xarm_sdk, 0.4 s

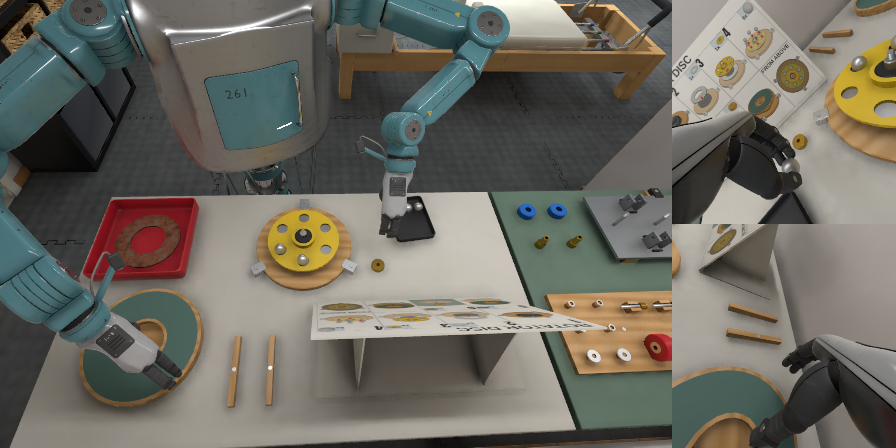R 536 -335 88, -9 -5 -99, 87 49 -10, 89, tips 15 -5 124, 21 99 126, 4 99 125. L 433 190 74, 0 0 -100, -92 39 0, 18, tips 15 -31 124, 24 -64 125, 7 -64 125. Base. Camera 789 -115 736, -50 25 -83, 40 92 3
right.set_servo_cartesian([535.9, -334.7, 88.4, -174.0, 0.0, 119.2])
right.set_gripper_position(788)
right.move_thumb(15.1, -5.2, 124.4)
right.move_index(21.1, 99.1, 125.7)
right.move_middle(4.1, 98.7, 125.1)
left.set_servo_cartesian([432.8, 190.3, 73.9, -179.8, 0.1, -113.0])
left.set_gripper_position(161)
left.move_thumb(15.2, -30.7, 124.2)
left.move_index(23.8, -63.5, 125.0)
left.move_middle(6.6, -64.3, 125.1)
base.move(0.0, 0.0, 0.0)

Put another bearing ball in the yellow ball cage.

right.set_servo_cartesian([535.8, -334.8, 88.3, -174.1, 0.0, 119.2])
right.move_thumb(15.2, -5.1, 124.5)
right.move_middle(4.1, 99.1, 125.9)
left.set_servo_cartesian([429.0, 100.4, 77.9, -179.6, -0.1, -114.3])
left.set_gripper_position(33)
left.move_thumb(15.5, -39.3, 121.9)
left.move_index(23.1, -59.7, 124.0)
left.move_middle(6.4, -59.9, 123.7)
base.move(0.0, 0.1, 0.0)
